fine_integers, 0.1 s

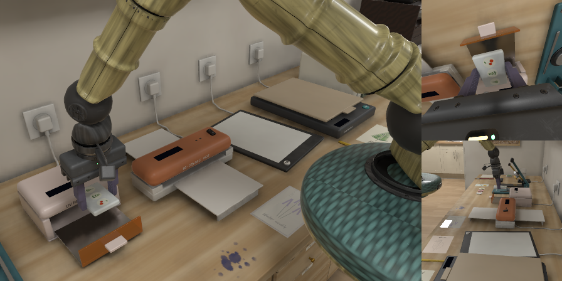R 511 342 117, 17 1 -98, -1 100 1, 57. Camera -73 571 581, 63 -59 -50, -69 -73 -1
51112,34235,11680,-161,29661,188,5674

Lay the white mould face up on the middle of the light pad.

51114,30175,13748,-278,29667,177,5264
